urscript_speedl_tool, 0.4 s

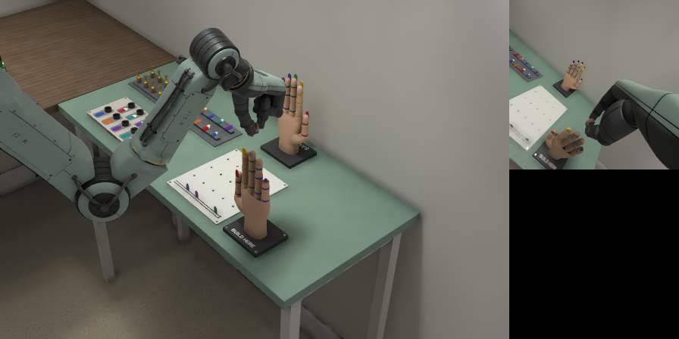R 5 774 1174, 3 100 4, 67 -5 75, 2, tips 20 41 148, 22 71 150, 8 54 77, -13 52 68. Base. Camera 1066, 0 60 80, 100 0 0

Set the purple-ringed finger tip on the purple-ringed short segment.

speedl(in_tool([-0.090, -0.036, 0.106, -0.04, -0.04, 0.74]), a=5)
rq_move(255)
set_thumb([0.000, 0.000, 0.000])
set_index([0.000, 0.000, 0.000])
set_middle([0.000, 0.000, 0.000])
set_ring([0.000, 0.000, 0.000])
set_base([0.000, 0.000, 0.000])
